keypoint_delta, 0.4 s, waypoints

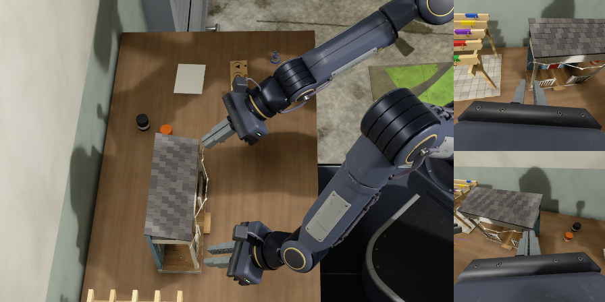R -124 1289 811, -81 51 -28, -33 0 94, 1. L -117 1326 568, -78 59 21, 25 0 97, 16. Camera 1451, -6 85 52, 100 7 0

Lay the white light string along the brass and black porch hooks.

R500500500499500505502500496 L549500496504500514496501487
